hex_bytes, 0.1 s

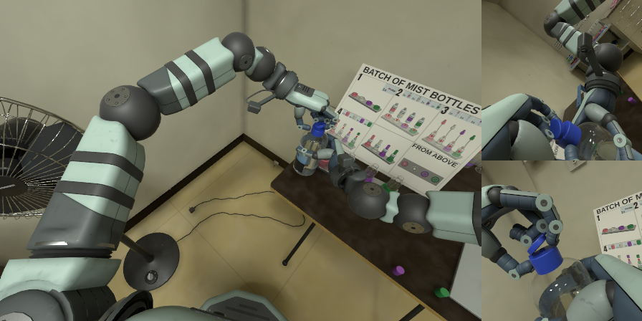R 169 408 376, -76 26 59, 61 0 79, 46, tips 13 9 104, 17 68 105, 3 68 105, -10 71 102. L 182 356 368, 39 90 -17, -81 43 39, 17, tips 14 -19 91, 14 -62 91, 6 -36 58, -8 -34 53. Base. Head 13 52. Camera 650, 0 79 61, 100 0 0

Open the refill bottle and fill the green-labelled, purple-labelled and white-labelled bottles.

8008008008008008009CC8008008008008008008008008008008008008008207CE72D805803ACB800800800800800800800803815800800800800800800800800
